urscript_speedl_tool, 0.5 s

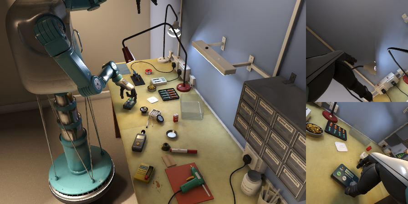R -147 851 1261, 0 100 0, 93 0 -36, 47, tips 15 4 124, 15 89 126, 6 44 74. L -34 390 1588, 37 92 10, -89 39 -25, 96, tips 15 12 123, 21 -106 124, 4 -106 125. Camera 910, 0 57 82, 100 0 0

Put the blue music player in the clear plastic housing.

speedl(in_tool([0.010, 0.002, 0.071, 0.00, 0.00, 0.00]), a=5) # right
rq_move(129) # right
set_thumb([0.000, 0.000, 0.000]) # right
set_index([0.000, 0.000, 0.000]) # right
set_middle([0.000, 0.000, 0.000]) # right
speedl(in_tool([0.000, 0.000, 0.000, 0.00, 0.00, 0.00]), a=5) # left
rq_move(0) # left
set_thumb([0.000, 0.000, 0.000]) # left
set_index([0.000, 0.000, 0.000]) # left
set_middle([0.000, 0.000, 0.000]) # left
